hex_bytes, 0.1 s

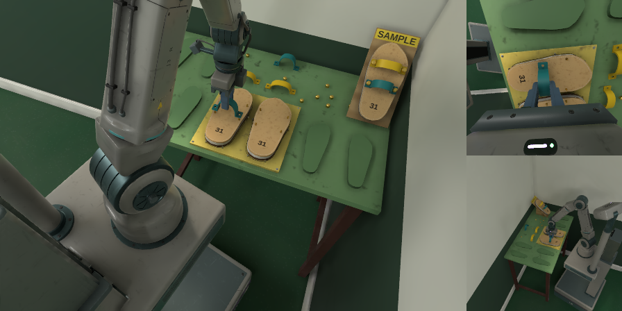R 4 610 613, 0 100 0, 35 0 94, 21. Base. Camera 700, 3 82 58, 100 -3 0

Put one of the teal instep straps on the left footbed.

801800828800800800E2E800800800
